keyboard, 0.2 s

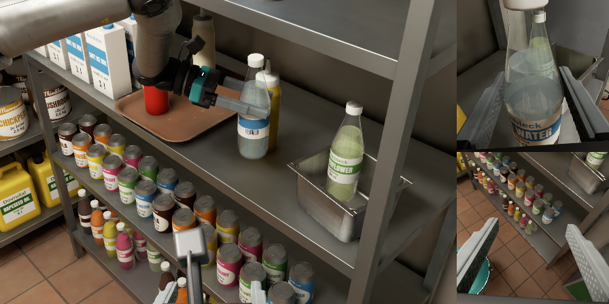R -17 448 356, 3 58 82, 100 -3 -1, 80. L 66 498 838, 95 24 -18, -19 -2 -98, 60. Camera 693, 0 59 81, 100 0 0

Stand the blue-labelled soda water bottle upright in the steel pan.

L> d16 r26 s33 x4
